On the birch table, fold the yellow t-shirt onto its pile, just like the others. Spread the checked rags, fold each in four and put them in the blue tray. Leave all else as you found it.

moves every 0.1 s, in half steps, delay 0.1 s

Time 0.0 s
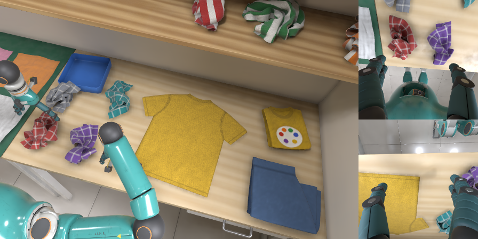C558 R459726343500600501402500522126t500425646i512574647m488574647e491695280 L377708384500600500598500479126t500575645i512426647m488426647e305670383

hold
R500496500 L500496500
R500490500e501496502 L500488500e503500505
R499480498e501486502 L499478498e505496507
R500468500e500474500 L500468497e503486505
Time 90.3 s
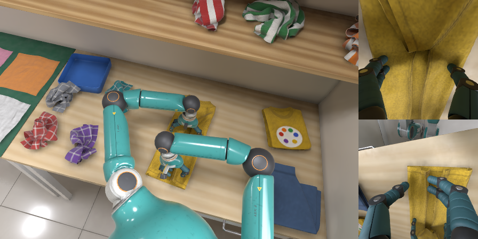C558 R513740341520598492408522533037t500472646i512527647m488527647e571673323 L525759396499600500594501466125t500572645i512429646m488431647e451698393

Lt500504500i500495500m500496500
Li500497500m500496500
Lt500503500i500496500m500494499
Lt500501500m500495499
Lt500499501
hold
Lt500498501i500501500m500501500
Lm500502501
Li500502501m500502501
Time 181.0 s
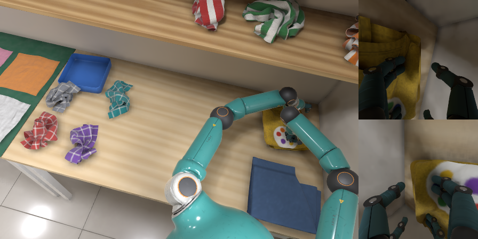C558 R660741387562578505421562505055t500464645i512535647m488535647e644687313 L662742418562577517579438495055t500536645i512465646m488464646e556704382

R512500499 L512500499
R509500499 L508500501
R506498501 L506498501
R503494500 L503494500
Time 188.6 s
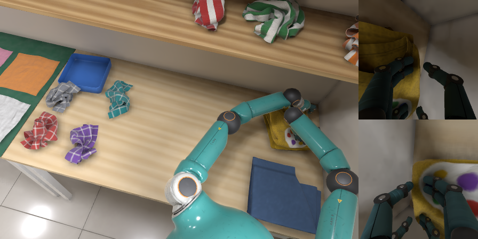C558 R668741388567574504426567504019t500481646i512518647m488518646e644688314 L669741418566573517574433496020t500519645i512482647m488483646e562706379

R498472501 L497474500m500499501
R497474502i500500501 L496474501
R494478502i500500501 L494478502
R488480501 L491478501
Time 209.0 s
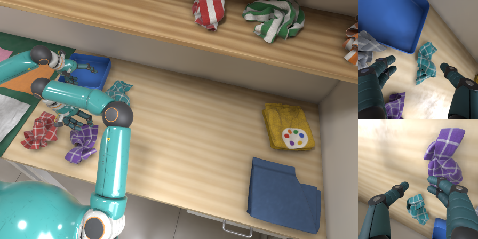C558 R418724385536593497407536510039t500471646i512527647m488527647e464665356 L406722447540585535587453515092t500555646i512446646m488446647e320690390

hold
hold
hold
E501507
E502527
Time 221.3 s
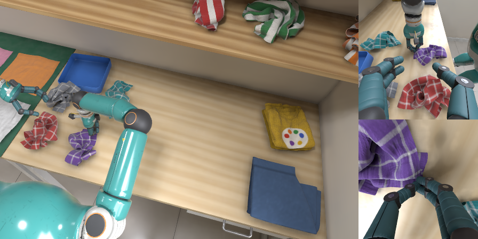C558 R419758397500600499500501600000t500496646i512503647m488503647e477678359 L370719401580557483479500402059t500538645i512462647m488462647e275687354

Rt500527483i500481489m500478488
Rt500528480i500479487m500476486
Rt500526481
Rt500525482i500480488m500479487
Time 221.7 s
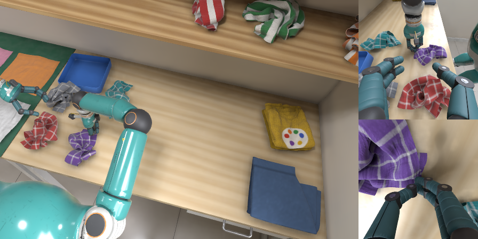C558 R419759397500600499500501600000t500502643i512500644m488498645e477678359 L370719401580557483479500402059t500538645i512462647m488462647e275687354

Rt500522484i500482490
hold
R500500500m500482489
R502496500
R502494500
R502490500
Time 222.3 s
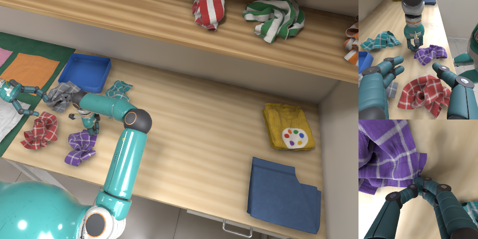C558 R419758397500600498500502600000t500503643i512499644m488497644e478678359 L370719401580557483479500402059t500538645i512462647m488462647e275687354

R502488500i500483490
R502486502t500513491i500490494m500490494
R502486502t500499499i500501500m500502500
R504486499t500485502i500512502m500514502
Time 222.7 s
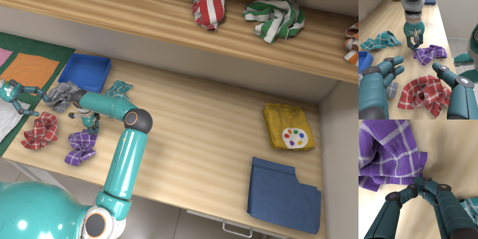C558 R419755397500600499500501600000t500501643i512500644m488498645e478677358 L370719401580557483479500402059t500538645i512462647m488462647e275687354

R503486495t500490503i500508502m500509502
R503488493t500484503i500514502m500515502
R502488489502498500500t500487504i500511503m500512503
R501490487t500480504i500517503m500519503
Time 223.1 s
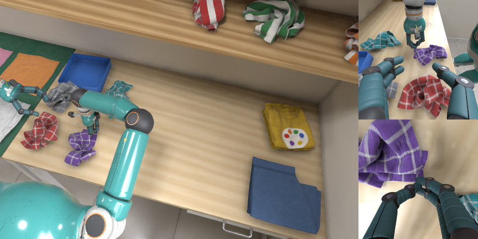C558 R420753396500600499499501600001t500491644i512510646m488508645e480675357 L370719401580557483479500402059t500538645i512462647m488462647e275687354

R501490487502500500500t500493501i500506501m500508501
R501492487502500500500t500490500i500510500m500511500
R500492488t500495500i500505500m500505500
R500494490502500500500t500492500i500508500m500508500
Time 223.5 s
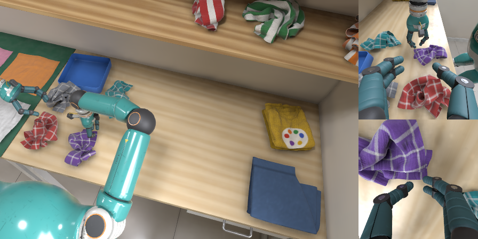C558 R420751393500600501499499600025t500479645i512520647m488520646e481673356 L370719401580557483479500402059t500538645i512462647m488462647e275687354

R500494492
hold
hold
hold
R500502500
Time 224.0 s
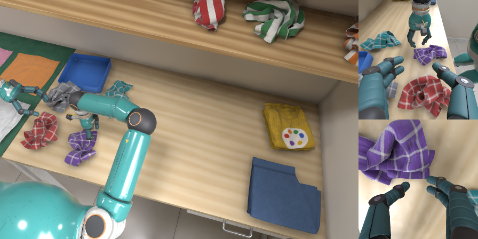C558 R420750392500600501499499600035t500474645i512525647m488525646e482672355 L370719401580557483479500402059t500538645i512462647m488462647e275687354

R498510498
R495518497
R495526495502500502500
R495528495e496504503
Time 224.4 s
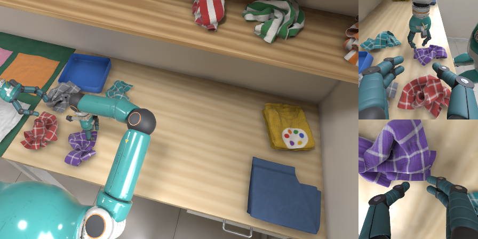C558 R419754391500600502499498600035t500474645i512525647m488525646e481674356 L370719401580557483479500402059t500538645i512462647m488462647e275687354

R495526497
R493520497
R496514499
hold
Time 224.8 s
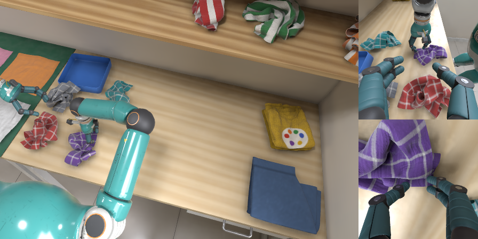C558 R418758391500600502499498600035t500474645i512525647m488525646e480675357 L370719401580557483479500402059t500538645i512462647m488462647e275687354

R500500500
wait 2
R500502500
R500506500
R500508500
R500508500
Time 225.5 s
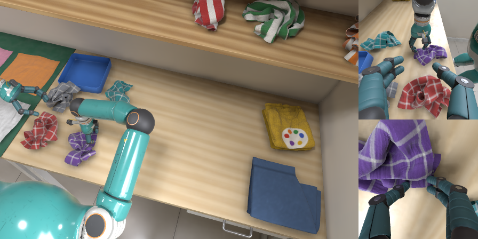C558 R418758391499600503499497600034t500474645i512525646m488525646e480675357 L370719401580557483479500402059t500538645i512462647m488462647e275687354

R502508498
hold
Ri500501501
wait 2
Rt500500501
hold
Ri500501502
hold
R500508500
hold
Ri500502501
Rt500501499i500500501
R502508498t500505499i500497500m500498500
Rt500509498i500494499m500495499
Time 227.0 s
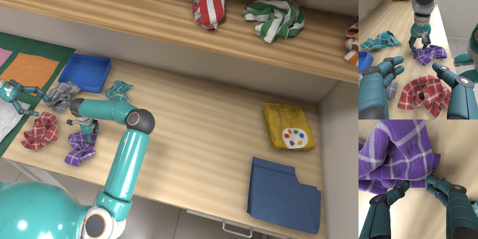C558 R418758391499600503499497600034t500474646i512524647m488525646e480675357 L370719401580557483479500402059t500538645i512462647m488462647e275687354

R501506496500500498500t500513496i500490497m500491498
Rt500518493i500485495m500486496
R499506496t500514495i500487497m500488497
R500506498500500500500
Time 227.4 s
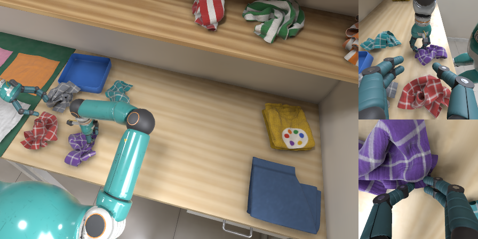C558 R418759391500600503499497600012t500487642i512516644m488517644e480675357 L370719401580557483479500402059t500538645i512462647m488462647e275687354

Rt500502501i500496500m500497500
R502504498t500498502i500499501m500500501
R502506498t500496503i500501502m500502502
Rt500496503m500503502
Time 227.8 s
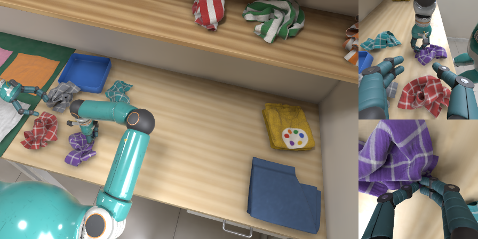C558 R418759390499600504499496600003t500491642i512509644m488512645e480675357 L370719401580557483479500402059t500538645i512462647m488462647e275687354

Rt500496502i500502502
R500508498t500497502i500503502m500502501
Rt500496501i500504502m500502501
R502508498t500496502i500505503
Rt500495502m500503502
R501506496i500506503
Rt500501500i500502501m500499500
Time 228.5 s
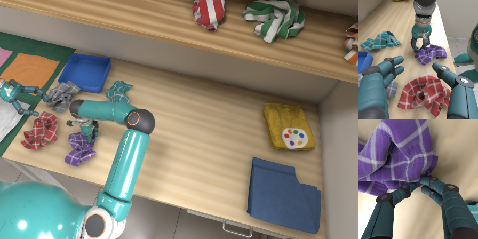C558 R418759390499600504499496600008t500487644i512510645m488513646e480675357 L370719401580557483479500402059t500538645i512462647m488462647e275687354

Rt500507498i500498500m500495498
Rt500509497i500495499m500493498
Rt500509496i500494498m500492497
Rt500509496i500492498m500492497
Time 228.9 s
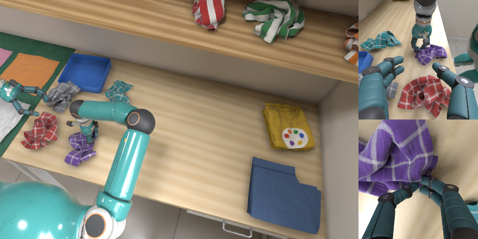C558 R418759390499600504499496600000t500494642i512508644m488507644e480675357 L370719401580557483479500402059t500538645i512462647m488462647e275687354

R501506496t500509496i500492498m500493498
Rt500509496i500491497m500494498
Rt500511494i500489496m500493497
R501508496t500517490i500483493m500487494
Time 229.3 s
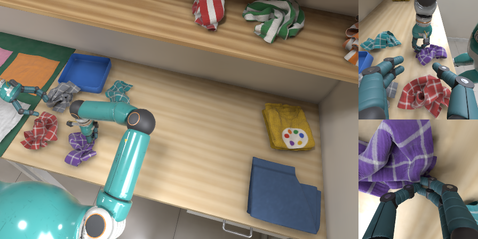C558 R418759390499600504499496600000t500497641i512507644m488503643e481675357 L370719401580557483479500402059t500538645i512462647m488462647e275687354

Rt500518489i500482492m500487493
Rm500486493
Rt500516490i500487494
hold
